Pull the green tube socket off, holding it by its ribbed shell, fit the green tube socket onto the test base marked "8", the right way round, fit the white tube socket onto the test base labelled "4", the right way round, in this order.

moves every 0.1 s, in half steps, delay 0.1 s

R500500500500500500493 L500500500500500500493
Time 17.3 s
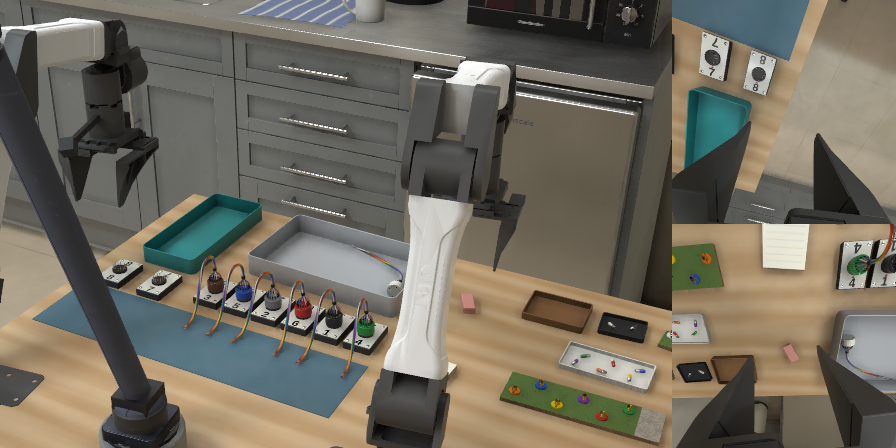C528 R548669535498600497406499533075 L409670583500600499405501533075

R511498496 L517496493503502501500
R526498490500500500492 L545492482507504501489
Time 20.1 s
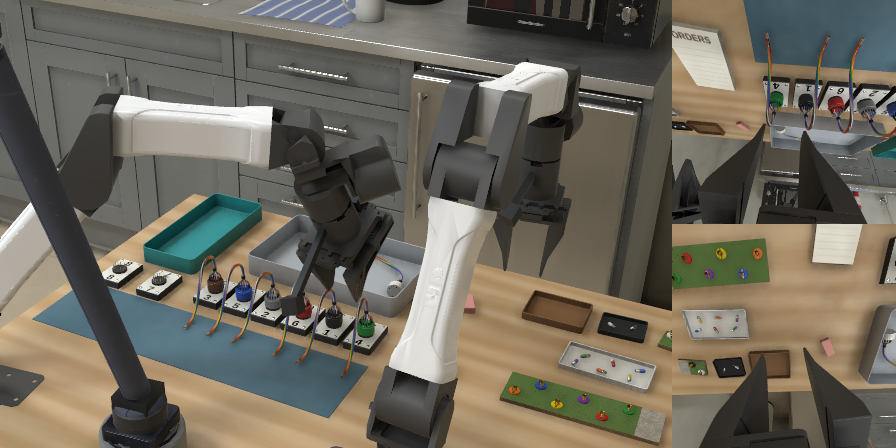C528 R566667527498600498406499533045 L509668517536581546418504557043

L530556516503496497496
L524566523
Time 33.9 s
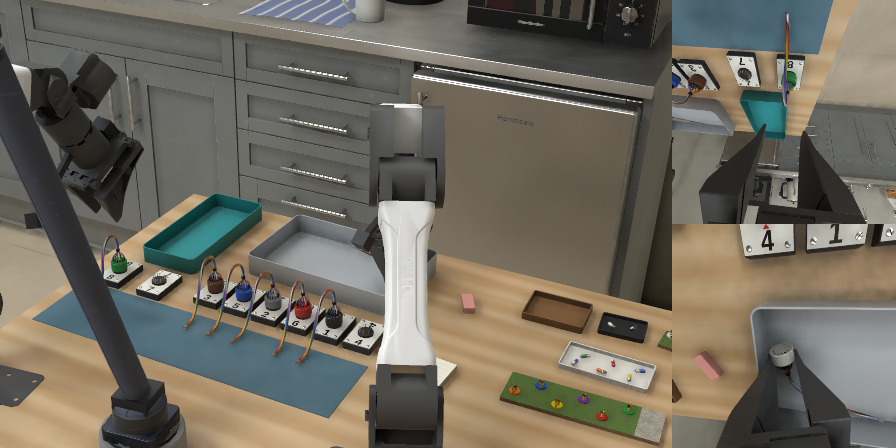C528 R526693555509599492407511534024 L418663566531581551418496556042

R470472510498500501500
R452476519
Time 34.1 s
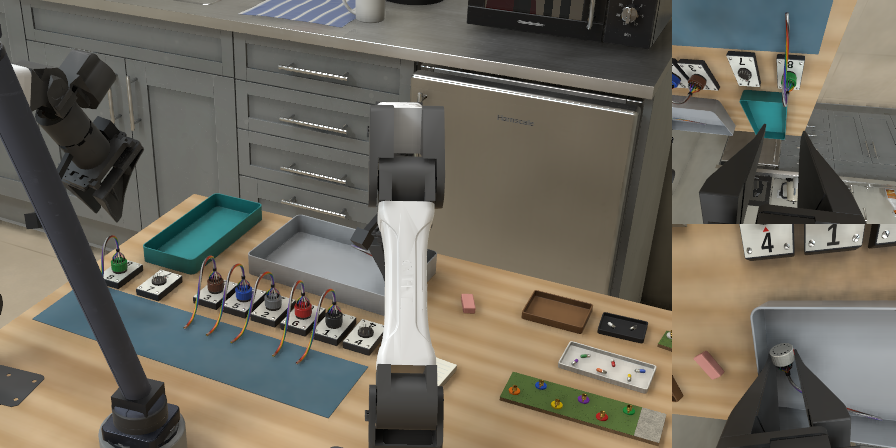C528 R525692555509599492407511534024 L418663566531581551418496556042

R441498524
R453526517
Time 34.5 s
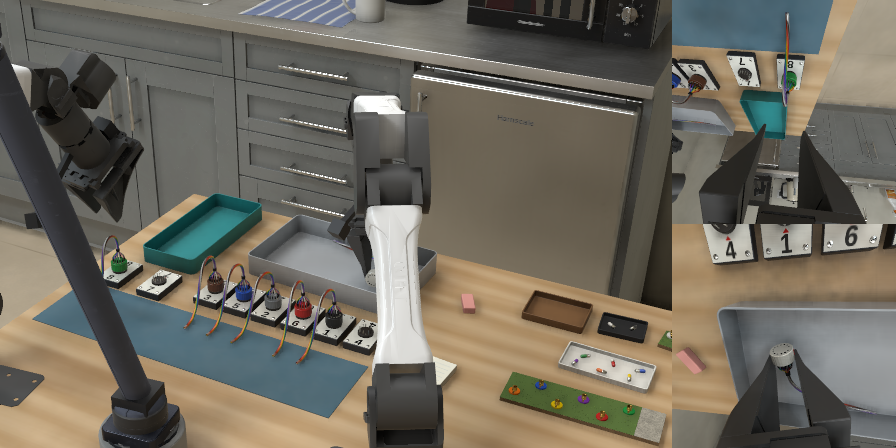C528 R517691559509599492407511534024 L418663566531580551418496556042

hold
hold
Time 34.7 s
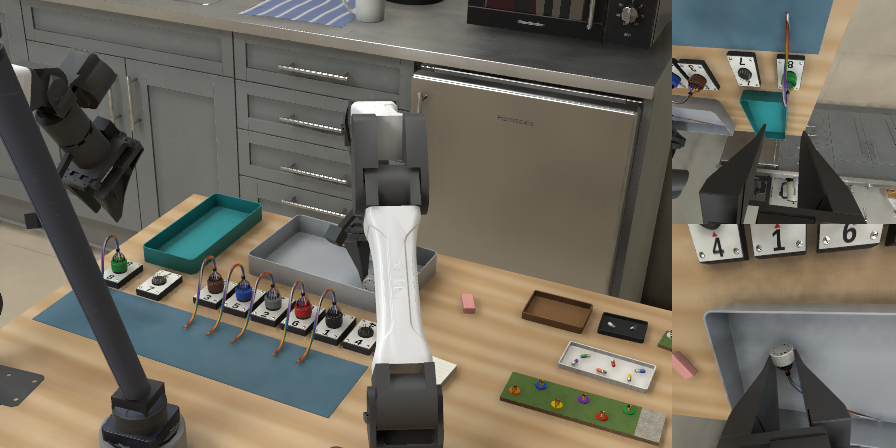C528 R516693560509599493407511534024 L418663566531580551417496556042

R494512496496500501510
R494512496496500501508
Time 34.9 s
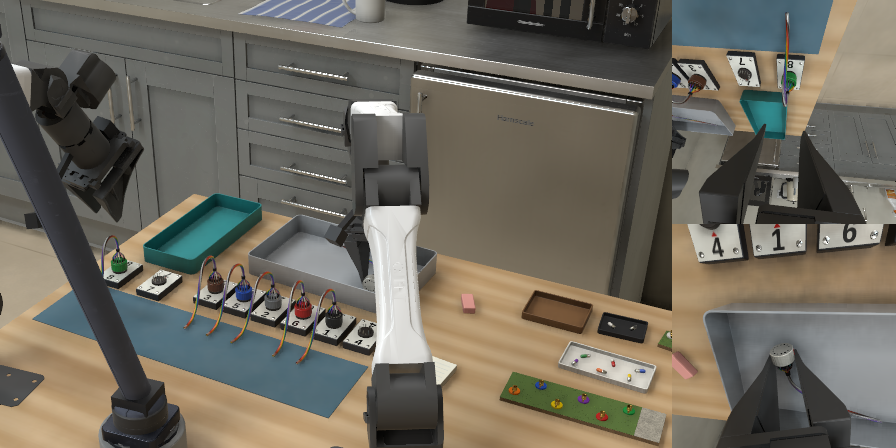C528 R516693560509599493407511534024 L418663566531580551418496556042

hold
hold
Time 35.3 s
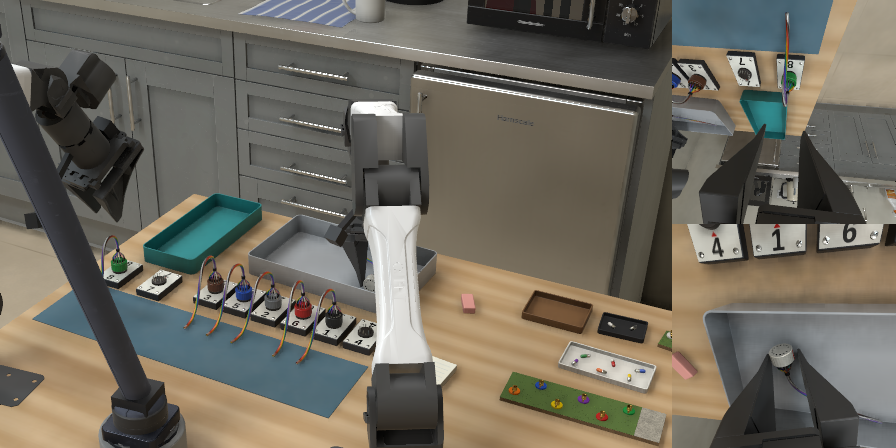C528 R516693560509599493407511534032 L418663566531580551418496556042

R501496502513500532500
R500492500517500543500
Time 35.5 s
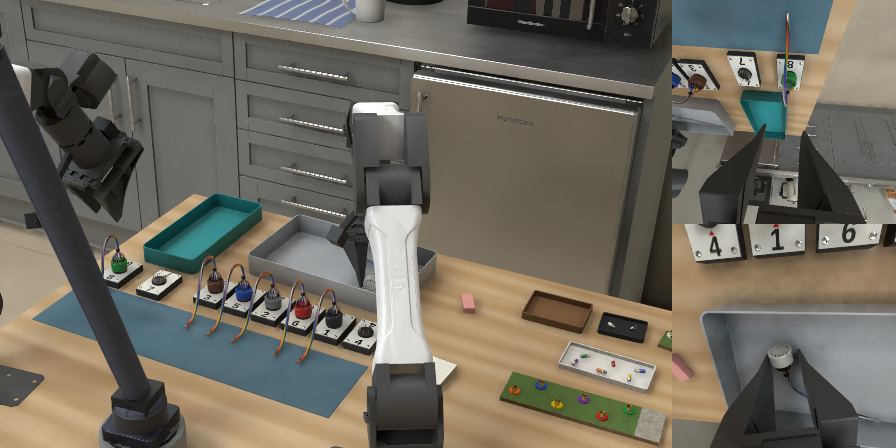C528 R517693560504600495406506534032 L418663566531580551418496556042

R500490500518500545500
R501488502517500543500
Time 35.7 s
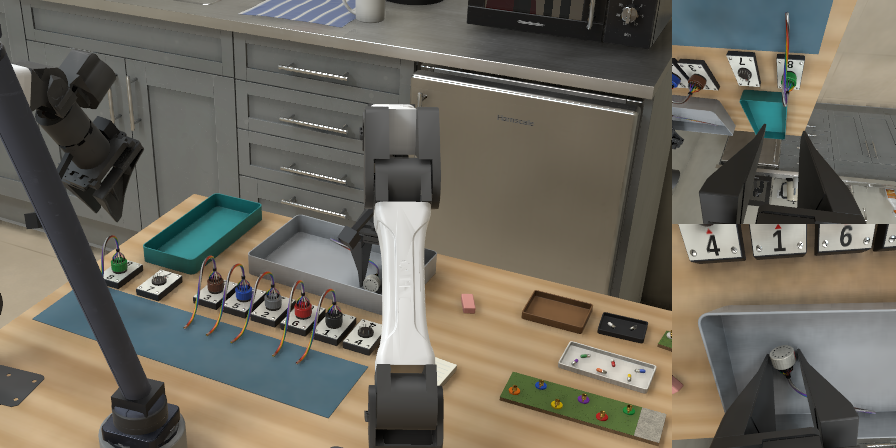C528 R517693560490600500406491534032 L418663566531580551418496556042

R501490502517498543500
R501492502518498545500
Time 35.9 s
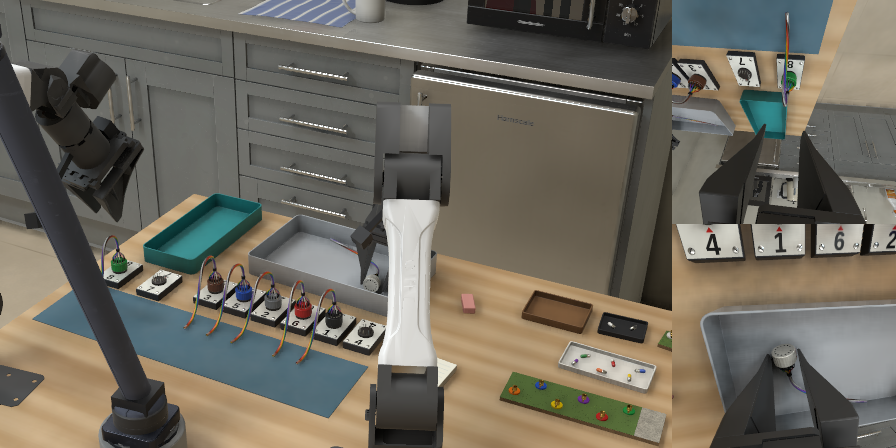C528 R517693560477597504409477534032 L418663566531580551418496556042

R499496503517498543500
R498498501512500530500
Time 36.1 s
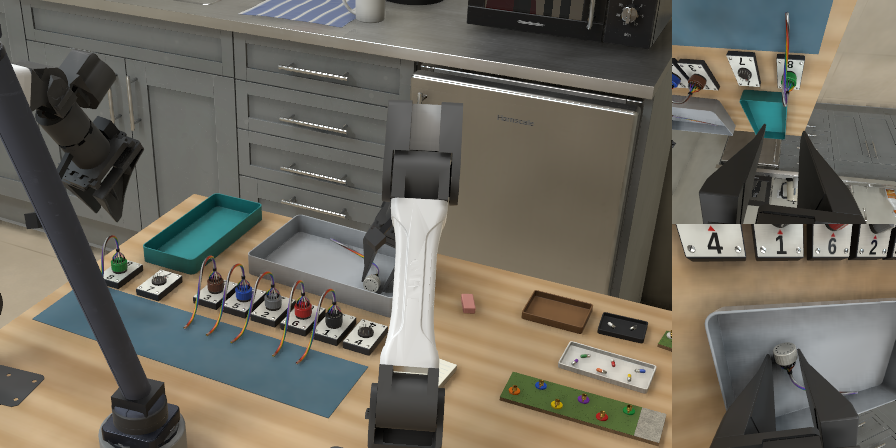C528 R517692560464593509413463532032 L418663566531580551418496556042

hold
hold
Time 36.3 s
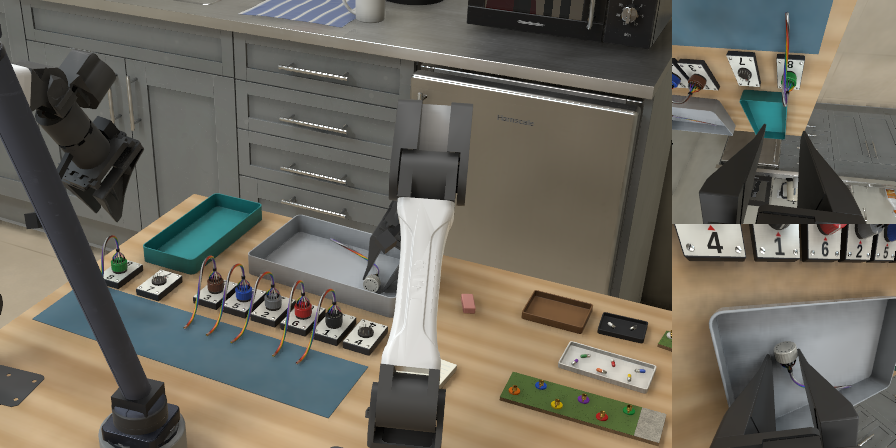C528 R517691560456589512417455531032 L418663566531580551418496556042

hold
R493506505503502503500
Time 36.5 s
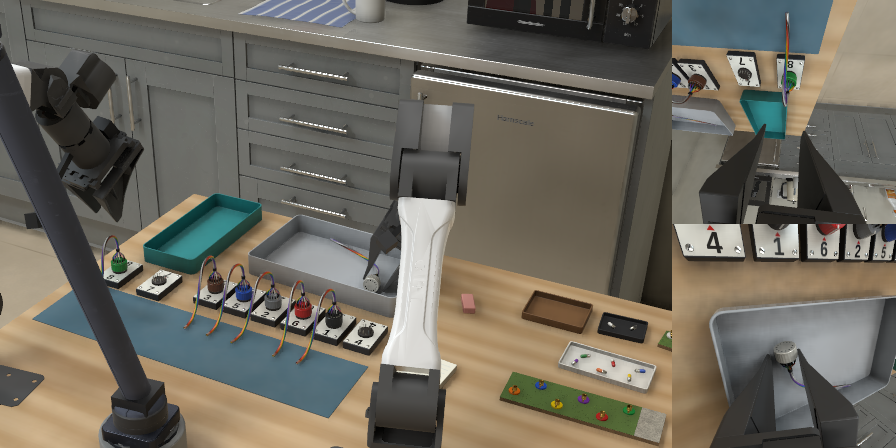C528 R517691560456589512417454531032 L418663566531580551418496556042

R490506506502504506500
R490508508502506506500
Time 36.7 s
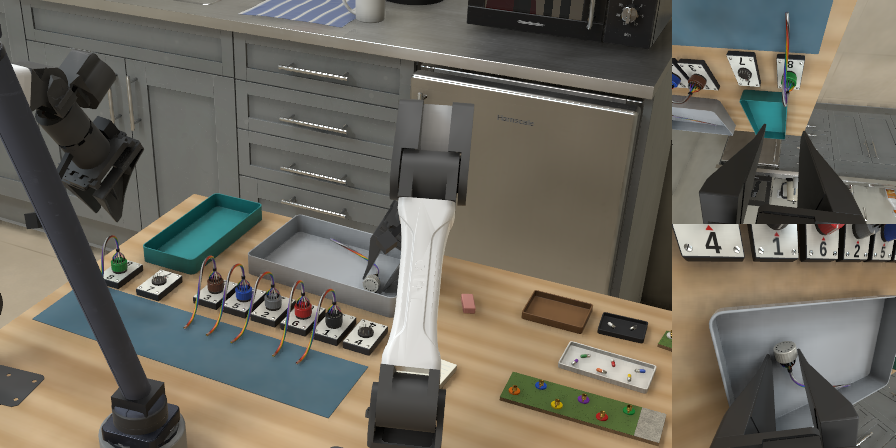C528 R516691560455588512418453532032 L418663566531580551418496556042

hold
R496508501
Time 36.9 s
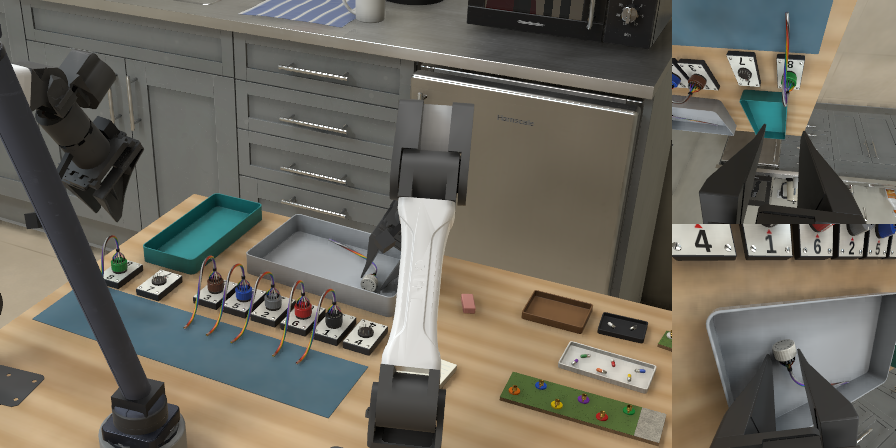C528 R516691561454588514419452533032 L418663566531580551418496556042

hold
R496506500
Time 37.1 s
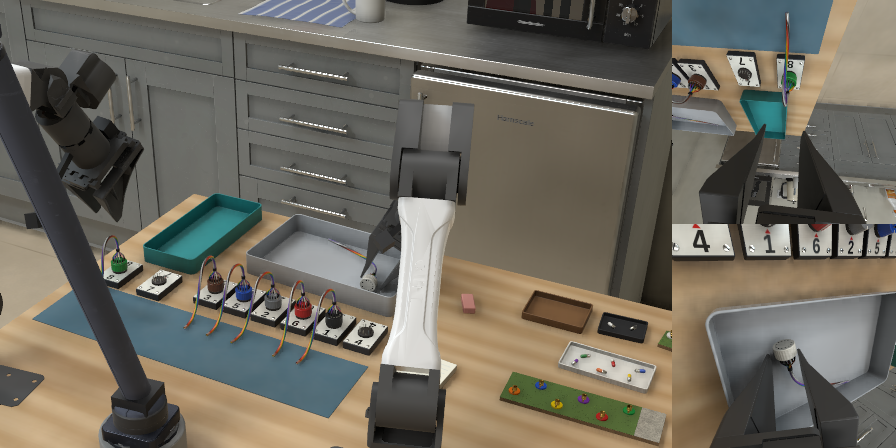C528 R516691561454588514419452533032 L418663566531580551418496556042

R496500500501498497500
R493492499501498493500
R491492499503496490500
R489494500504496488497
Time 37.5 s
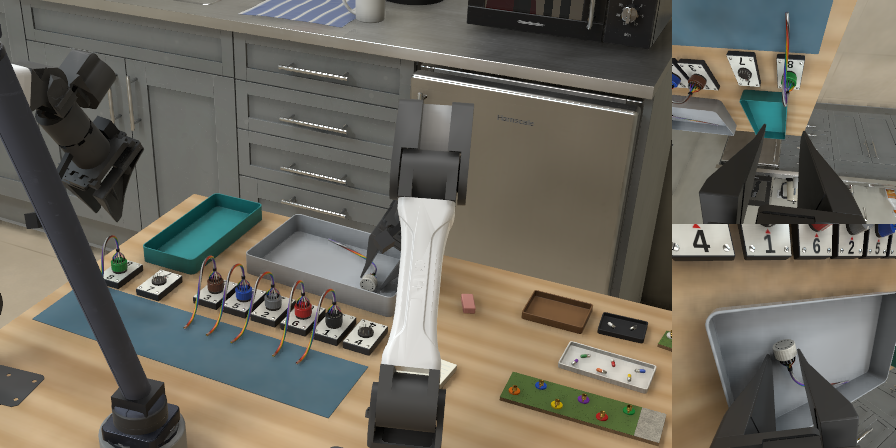C528 R516691561455588514418453533032 L418663566531580551418496556042

R492496501504498490500
R494498500503498492500
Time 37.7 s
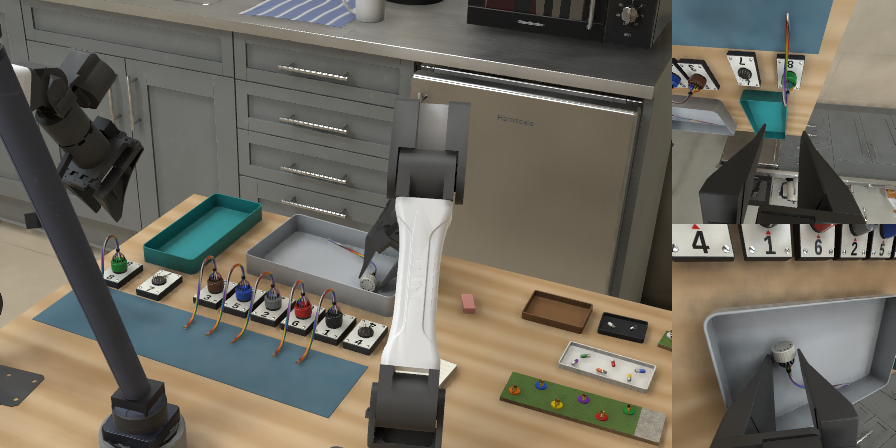C528 R515691561458590513416456532029 L418663566531580551418496556042

R496498501
hold
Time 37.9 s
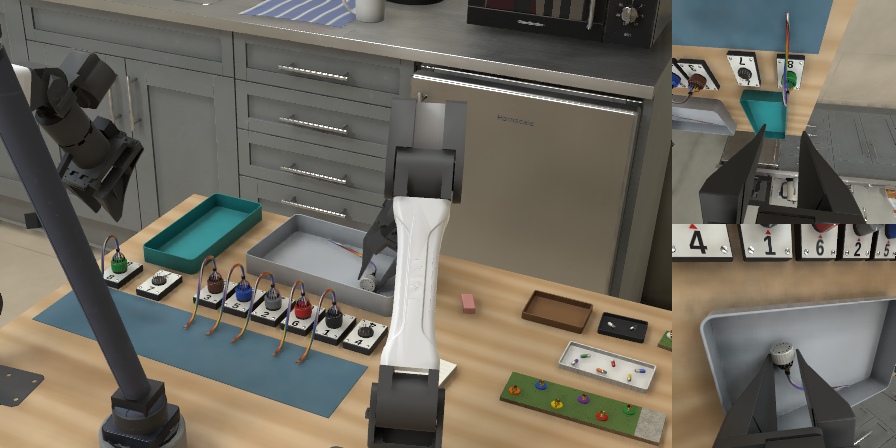C528 R514692561459590513415457531029 L418663566531580551418496556042

hold
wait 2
R496496501503500497471
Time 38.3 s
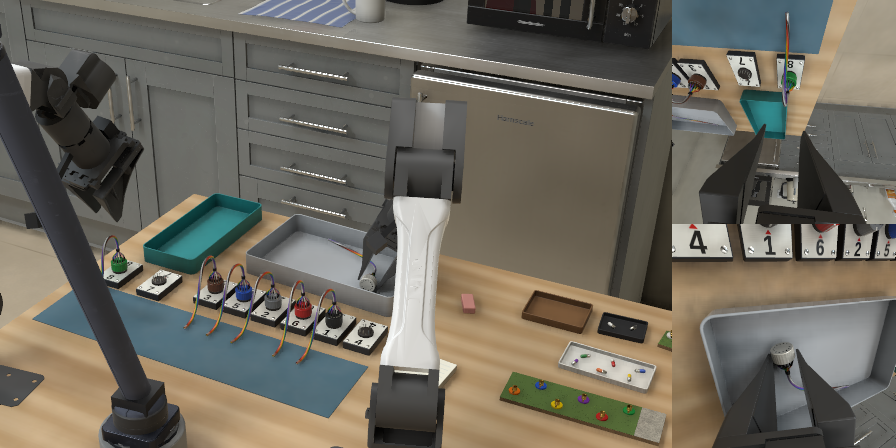C528 R514692561459590513415457531029 L418663566531580551418496556042

hold
hold
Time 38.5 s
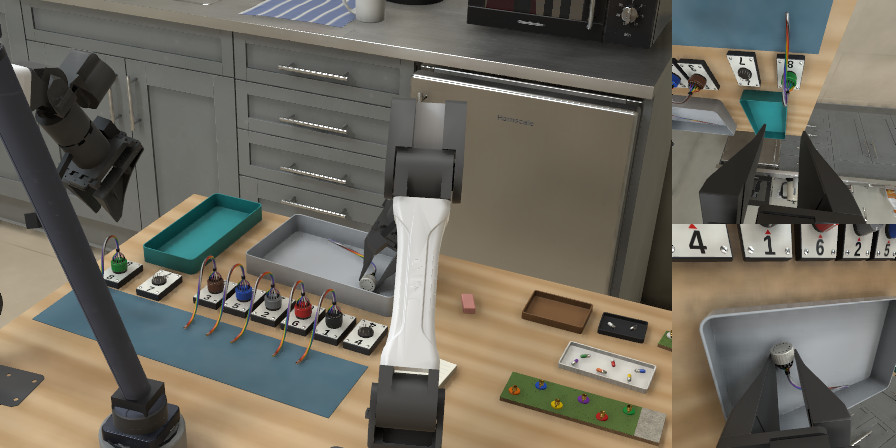C528 R514692561459590514415457531024 L418663566531580551418496556042

hold
R497488499
R501470497
R508452493507504491500
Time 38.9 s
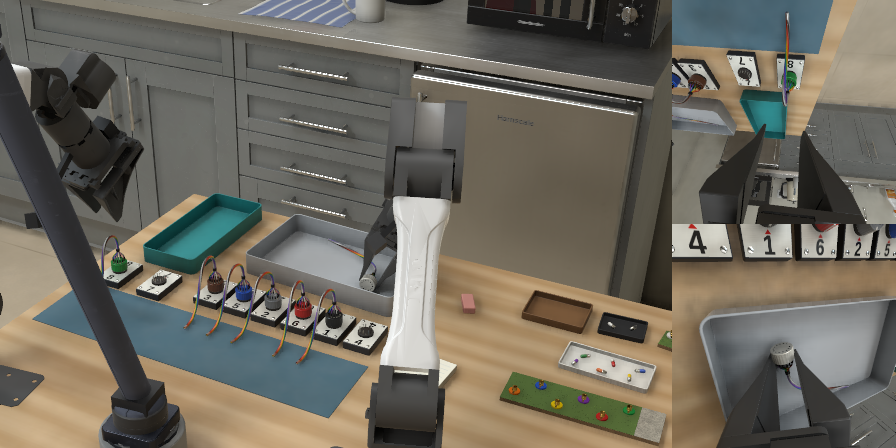C528 R514691561459590514415457531024 L418663566531580551418496556042

R514434488514514477500
R517424484521522468500
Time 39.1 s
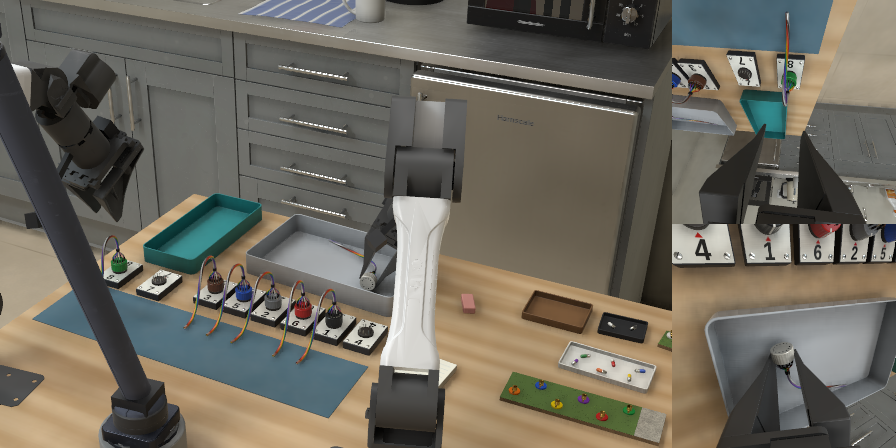C528 R515689560461591514415458532024 L418663566531580551418496556042

R518428480523524465500
R514448481519518473500
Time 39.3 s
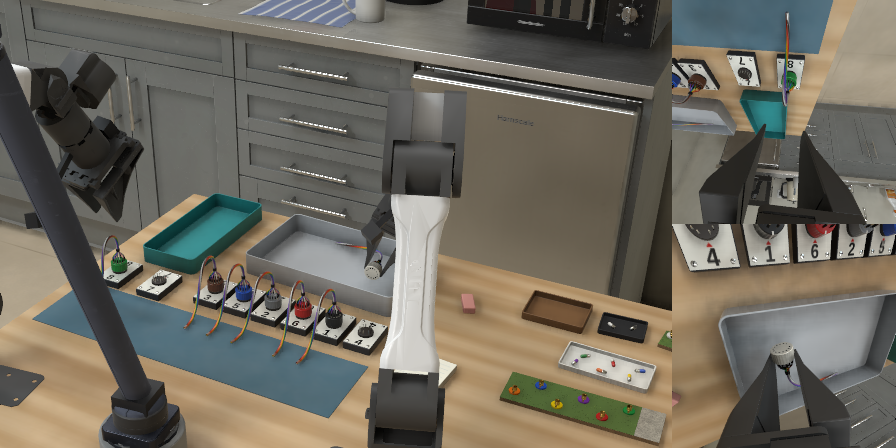C528 R517683559471593521413465535024 L418663566531580551418496556042

R508474488511510485500
hold
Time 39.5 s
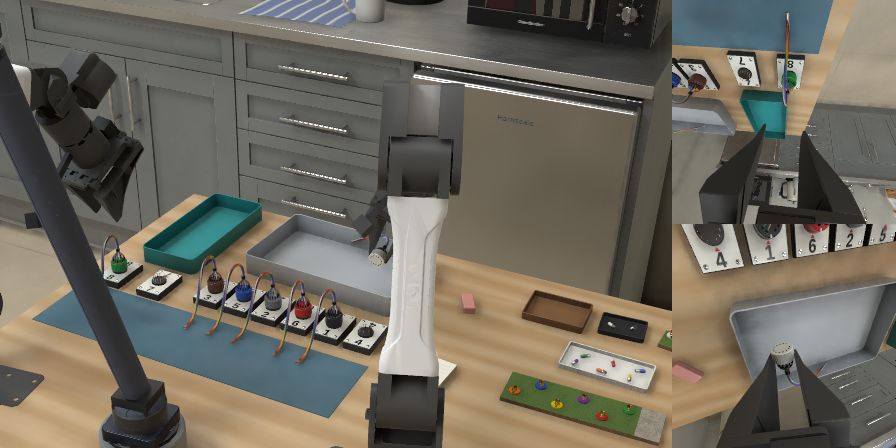C528 R518677557482594529412471538024 L418663566531580551418496556042

hold
hold
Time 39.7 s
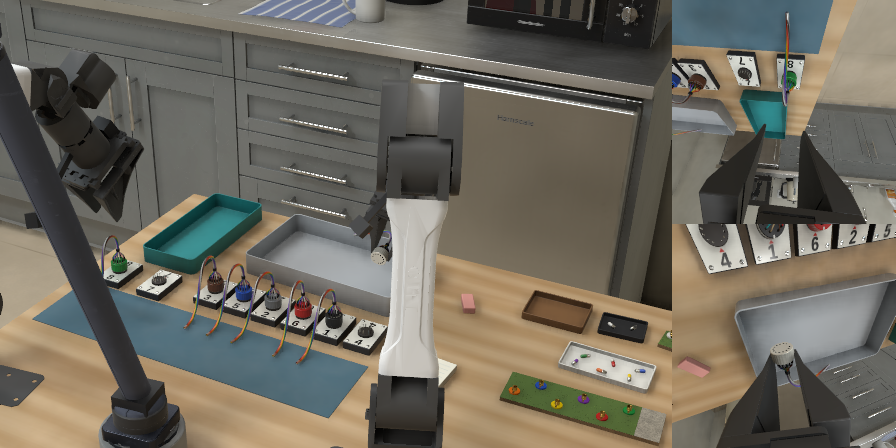C528 R519677556484594530412472539024 L418663566531580551418496556042

hold
R512498482508510484500
R533500463518520465500
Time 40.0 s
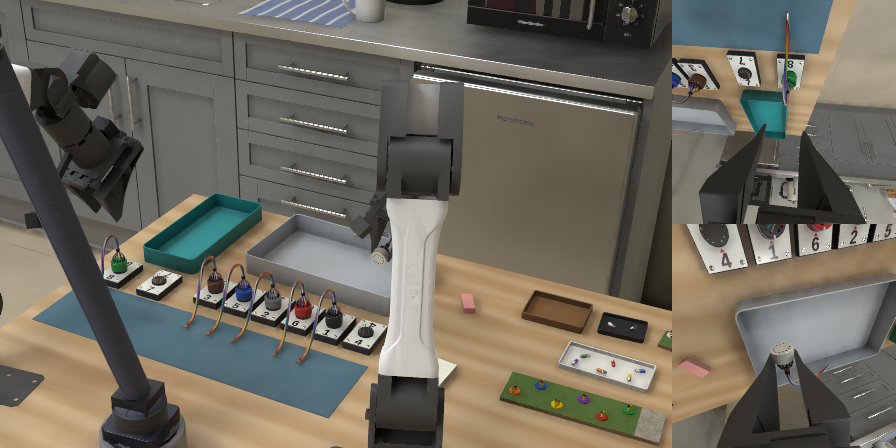C528 R519677556485594531412473539024 L418663566531580551418496556042

R556502441530534447500
R572500432540542439500
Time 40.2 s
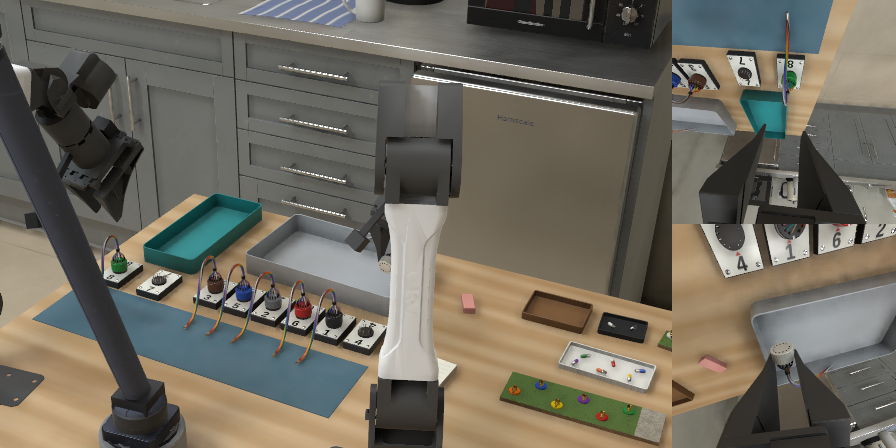C528 R523678552500593536412483545024 L418663566531580551418496556042

R573508425543546442500
R563522427539540452500
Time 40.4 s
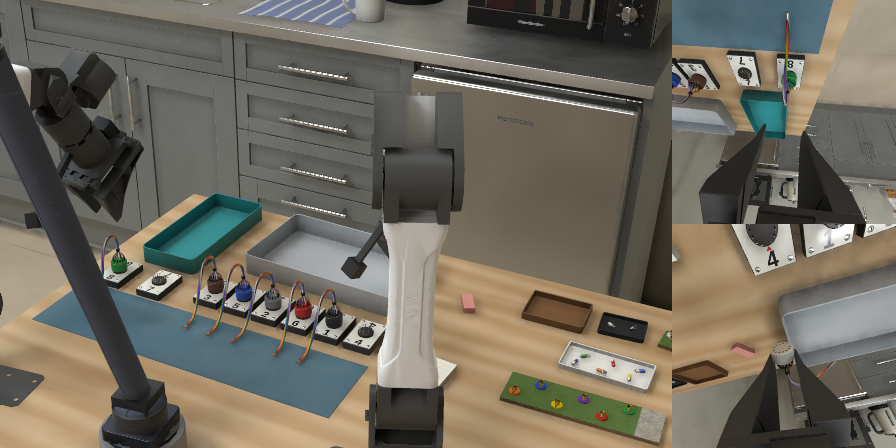C528 R530678545524585546417493555024 L418663566531580551418496556042

R538542446525528471500
R514554471512512487500
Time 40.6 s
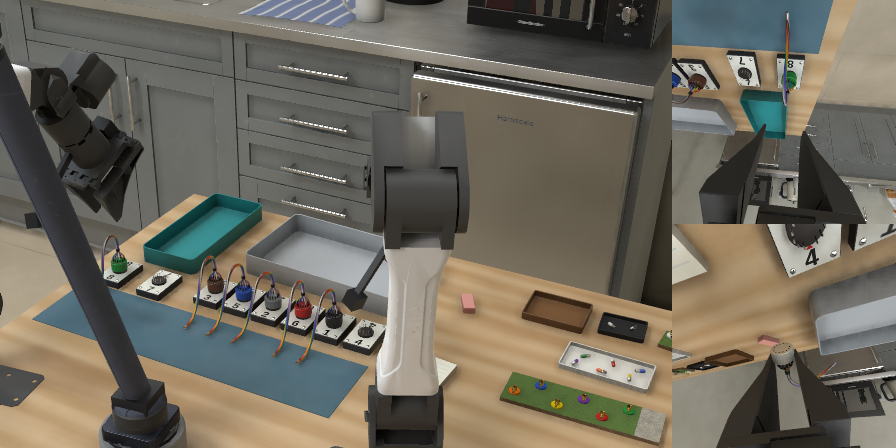C528 R535681539542575552424498565024 L418663566531580551418496556042

R500550489
R498540494
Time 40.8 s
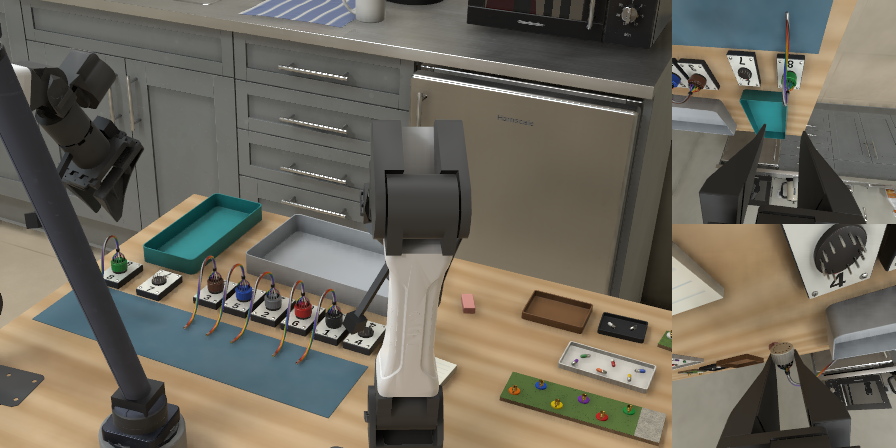C528 R536686537545572552425498566024 L418663566531580551418496556042

R497536493
R497534493497502499500
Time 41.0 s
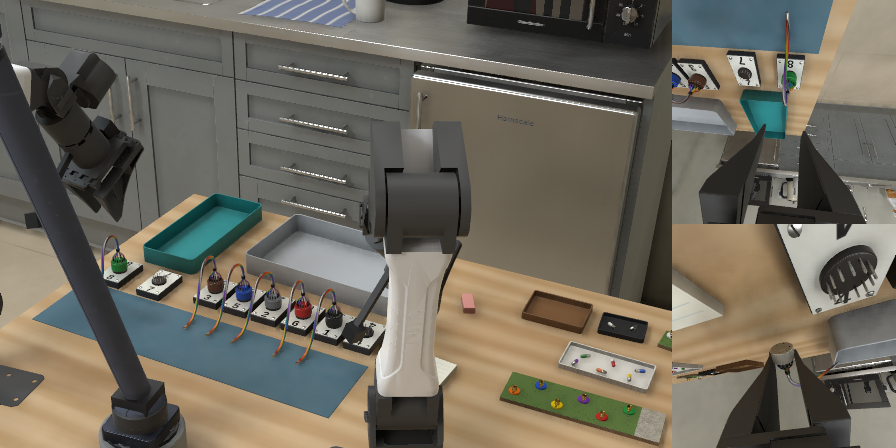C528 R536689537545572553425497566024 L418663566531580551417496556042

R497526493
L502490499
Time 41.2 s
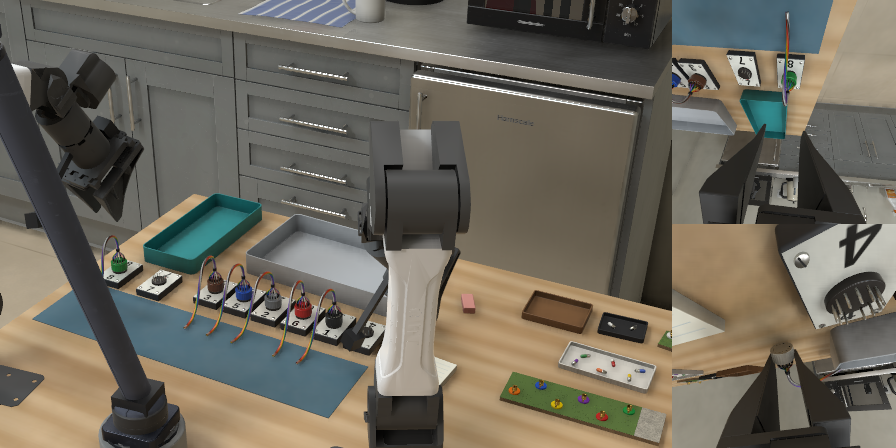C528 R535691536545572553425498566024 L418663566531580551418496556042

hold
hold
R496520480491500504509
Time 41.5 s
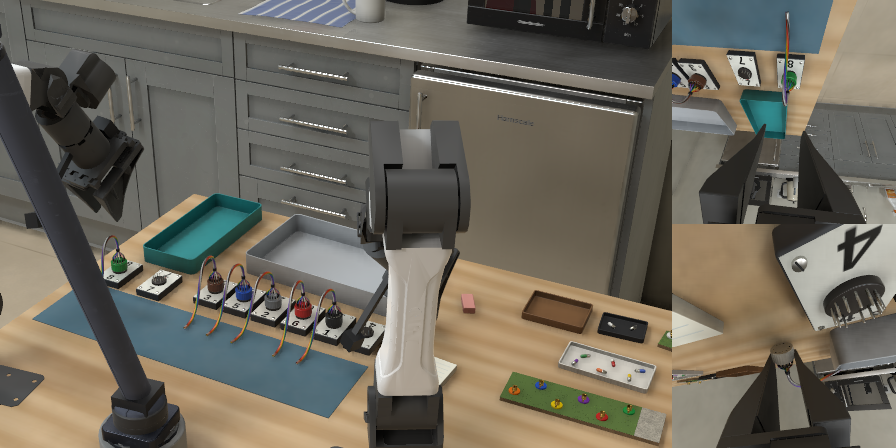C528 R535691536545572553425498567024 L418663566531580551417496556042

R491526467485498506500
R484530459481498507500
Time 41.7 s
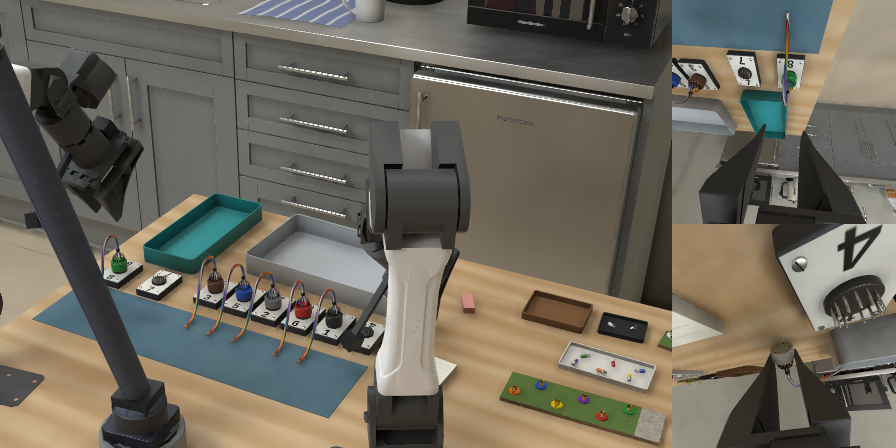C528 R536691536545572553426498567024 L418663566531580551418496556042

R483534453481498507509
R482538449481498506500
